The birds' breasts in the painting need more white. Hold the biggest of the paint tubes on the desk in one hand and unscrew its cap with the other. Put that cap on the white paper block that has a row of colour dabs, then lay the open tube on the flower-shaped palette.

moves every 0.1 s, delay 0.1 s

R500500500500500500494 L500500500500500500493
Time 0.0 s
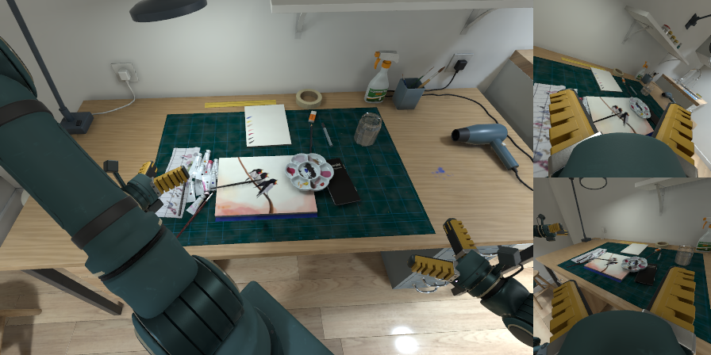C552 R581628315440507580579493561087e612548242 L438625361551507586581462455087e417537320

R497501502499500501500 L500502503499500501500
R492502506497500503488 L500504507497500502486
R484505512494500506500 L499509514493499504500
R476508518490501509483 L499514521489499507479
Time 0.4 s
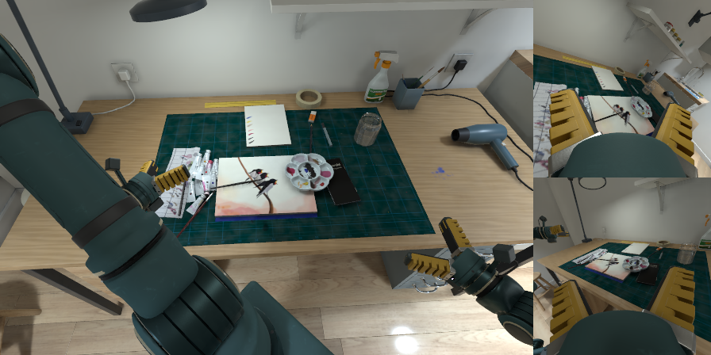C552 R579629316439507579579497561081e612548243 L438626363551511586582462456081e417537320

R469509522488501512500 L499517526487499509500
R466510524487501513493 L499519529485499510492
R465511524486500513500 L499520530484499511500
R465511525486501514493 L499520531484499511491
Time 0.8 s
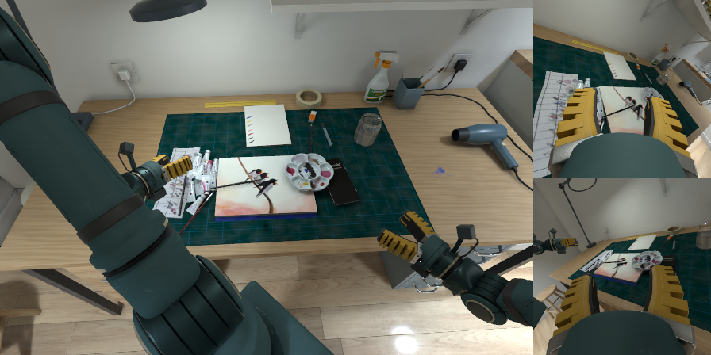C552 R566633326439510578578521558065e610551251 L438634374547533582587465464060e422535323

R465510526486501514500 L499520530484498511500
R466510525486501513493 L498520530484498511491
R465511525486501513500 L498520530484499511500
R465511525486501513493 L499520530484499511492
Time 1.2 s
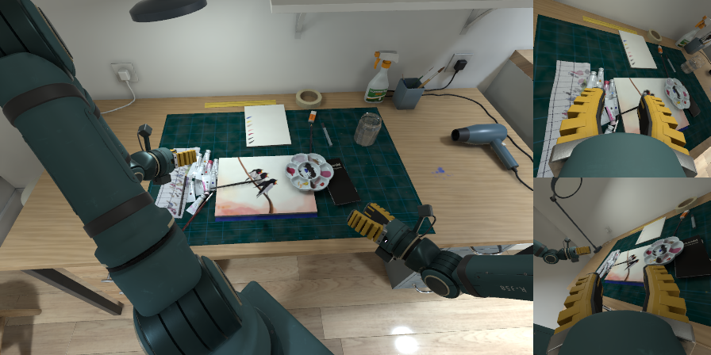C552 R552637336437514576572547551054e606557263 L437642387539557573592472473046e428534327

R465511525486501514500 L499520530484498511500
R465510525486501514492 L499520530484498510491
R466510524486501513500e483515525 L499520529485499510500
R468510523487501512500e483514523 L499519528486499510500
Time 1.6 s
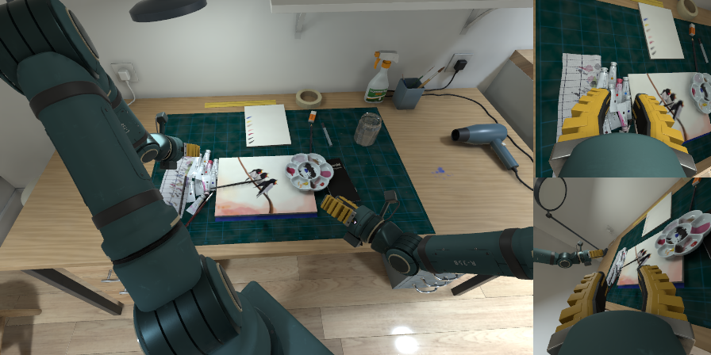C552 R537642347435516574560570538043e601564273 L437651399528576558596480479032e431537333

R469509522488500512493 L498518527486499510500e521514524
R470510521488500512500 L498518526486498510500e537516531
R471509522488501511492 L499518525487498509500e549519535
R469510523487501512500 L499519524487499509500e554525535
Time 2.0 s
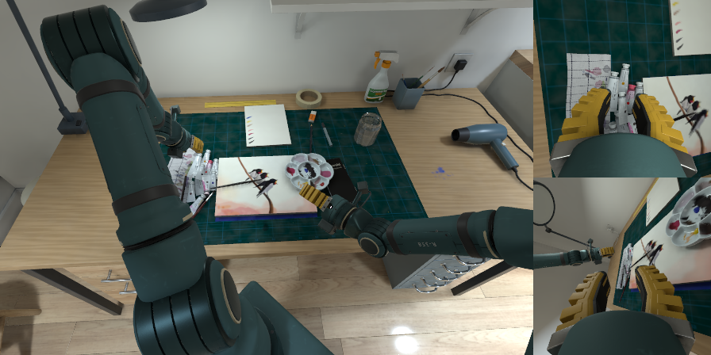C552 R524646356432517571547585525033e595570282 L436658410516589542598490484032e440543343

R466510524487501513496 L499519523487499509500
R467511523487501513500 L500516518489499507500
R469509522488501512500 L500510512493499505500
R477506516491501509500 L499504504497499503500
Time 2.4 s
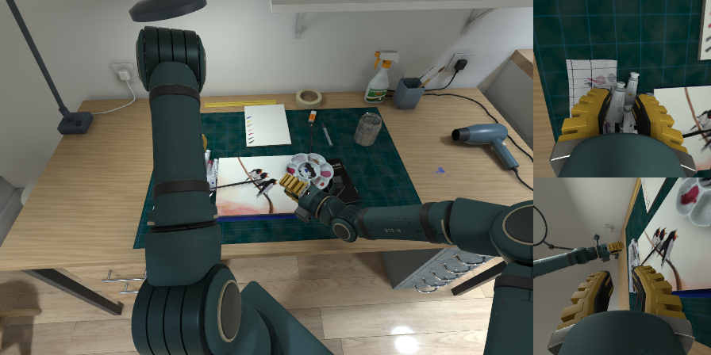C552 R509650367429517569528596505029e586582291 L436666419505596526599499485032e462556357

R484504510494500506500 L500501501
R494502505
hold
R500500500
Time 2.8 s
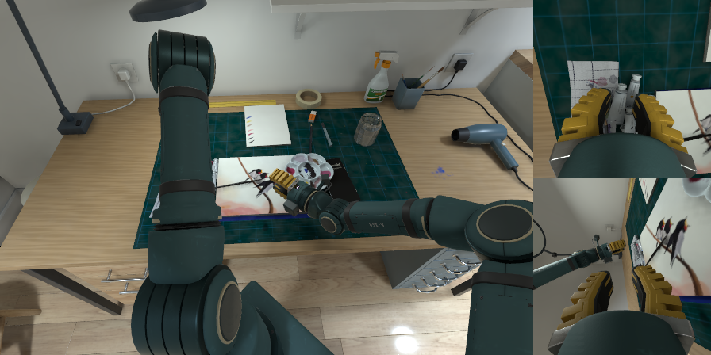C552 R505652370428517568523597500029e583585293 L436666420504597526599500486032e463557357

hold
L500501500
L500505499
L500509499
L500516498
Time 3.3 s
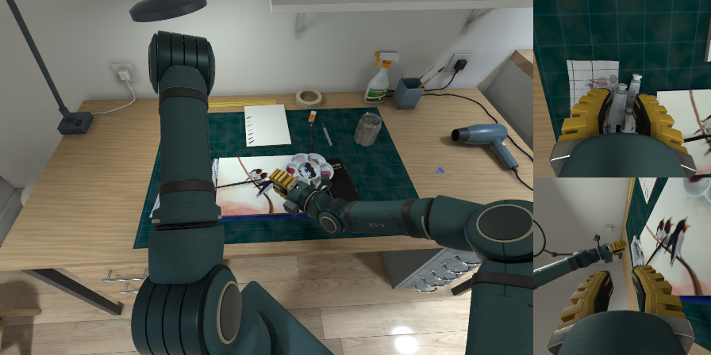C552 R505652370429517568523597500029e583585293 L436667419504597526599500486032e463557357

L499521498
L499522497
L498519498500499500500
L496515498500496500500
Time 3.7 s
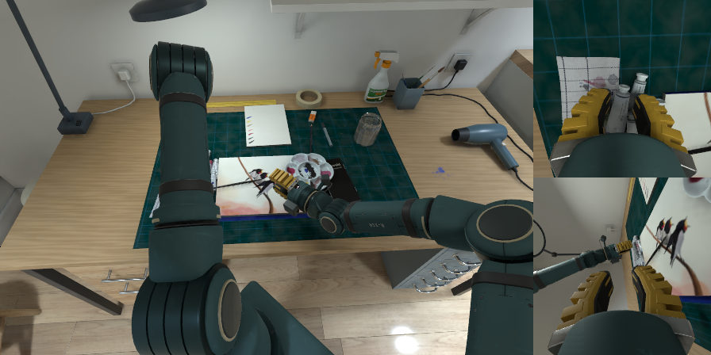C552 R505652370429517568523597500029e583585293 L435675418504597526599500486032e461562359

L494510499500493500500
L492507499500490500500
L491505500500489500500
L492505501500490500500
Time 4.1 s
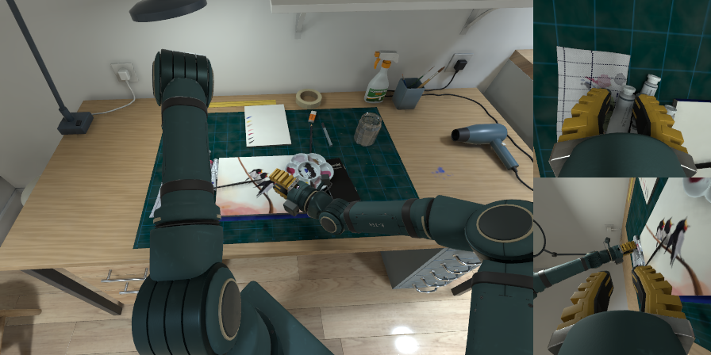C552 R505652370429517568523597500029e583585293 L433679418501597526600500497032e461566361

L493505500500492500500
L496504500500495500500
L498503500500497500500
hold
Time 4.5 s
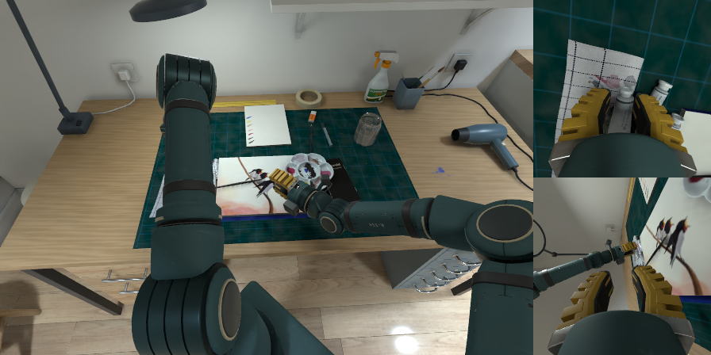C552 R505652370429517568523597500029e583585294 L430681418499597526600500507033e461568361

hold
L500502500500500501468
hold
hold
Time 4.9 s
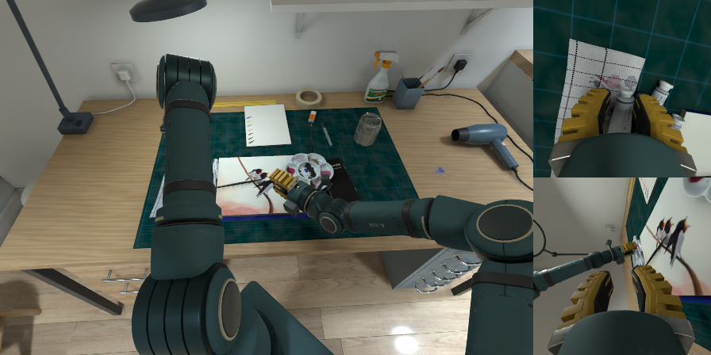C552 R505652370429517568523597500029e583585293 L430681418498597526600500508034e461569362

hold
hold
hold
hold
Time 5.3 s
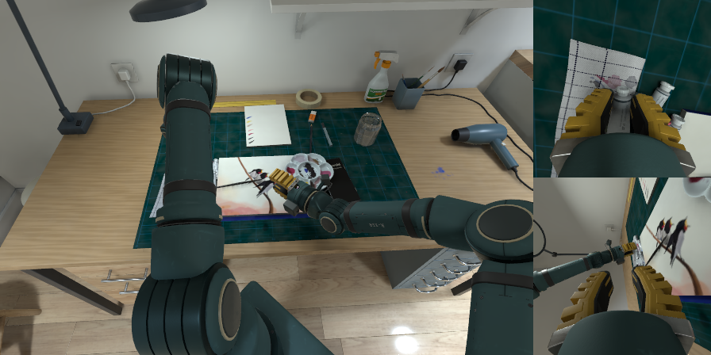C552 R505652370429517568523597500029e583585294 L430681418498597526600500508023e461568362

hold
hold
L500501500500500497500
L500500500500500494500
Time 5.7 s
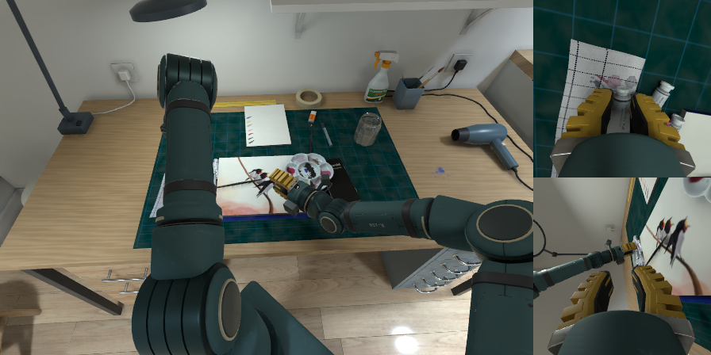C552 R505652370429517568523597500029e583585293 L430681418499597526600499508022e461568361

L499497500501500491500
L499493500501500487500
L499490500501500484500
L500490500502500483500
